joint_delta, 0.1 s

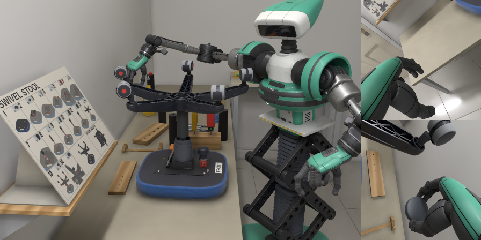R joints 96 81 -72 91 86 -69 -7, 536 -466 363, 3 -14 -99, 97 26 0, 47, tips 15 14 124, 24 76 125, 6 75 125, -10 42 56, -22 41 51. L joints 17 57 28 83 78 -96 -49, 439 542 259, 1 0 -100, -82 57 0, 72, tips 15 -3 124, 24 -90 125, 7 -90 125, -10 -40 66, -21 -39 59. Torso joints 248. Base. Camera 1200 1164 777, -46 -83 -32, -87 49 -2

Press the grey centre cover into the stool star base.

R573437517441514356514486t503536490i498481496m500481494r500500500l501499501 L501500498498500501499500t500500500r500500499l499500500 B500500500
